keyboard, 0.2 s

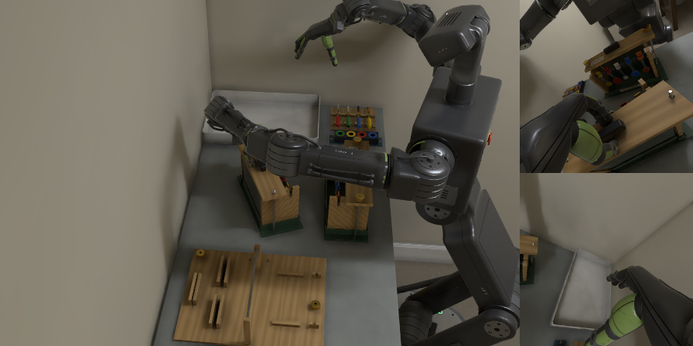R 163 1060 1701, 0 100 0, -92 0 39, 96, tips 15 -12 123, 21 106 124, 4 106 125, -13 107 122, -28 104 102. L -8 1218 1410, 2 100 0, -95 2 -31, 32, tips 15 -23 124, 24 -71 125, 7 -71 125, -10 -41 60, -22 -40 54. Base. Camera 1390, -1 67 74, 100 1 0

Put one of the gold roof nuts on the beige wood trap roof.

L> ring 0 -1 -1 little 0 0 -1
